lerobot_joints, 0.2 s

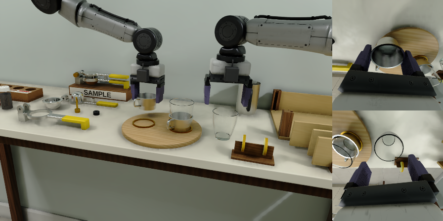R joints -9 34 -65 124 6 -89 59, 122 -116 120, 0 1 -100, 18 -98 -1, 87. L joints 30 36 -100 111 26 -73 86, 206 127 77, 0 0 -100, -8 -100 1, 70. Torso joints 614. Base. Camera -586 -129 331, 91 22 -34, 25 -97 4
{"right_j1.pos": -8.7, "right_j2.pos": 33.8, "right_j3.pos": -65.0, "right_j4.pos": 123.9, "right_j5.pos": 5.7, "right_j6.pos": -89.2, "right_j7.pos": 58.9, "right_grip.pos": 93, "left_j1.pos": 30.4, "left_j2.pos": 36.3, "left_j3.pos": -99.9, "left_j4.pos": 111.3, "left_j5.pos": 25.6, "left_j6.pos": -72.5, "left_j7.pos": 86.3, "left_grip.pos": 74, "t1.pos": 614.2, "forward.pos": 0.0, "left.pos": 0.0, "turn_left.pos": 0.0}

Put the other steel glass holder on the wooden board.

{"right_j1.pos": -8.8, "right_j2.pos": 34.5, "right_j3.pos": -64.7, "right_j4.pos": 123.6, "right_j5.pos": 5.9, "right_j6.pos": -88.4, "right_j7.pos": 58.8, "right_grip.pos": 93, "left_j1.pos": 26.4, "left_j2.pos": 35.2, "left_j3.pos": -102.6, "left_j4.pos": 114.2, "left_j5.pos": 19.5, "left_j6.pos": -75.2, "left_j7.pos": 91.4, "left_grip.pos": 65, "t1.pos": 614.6, "forward.pos": 0.0, "left.pos": 0.0, "turn_left.pos": 0.0}
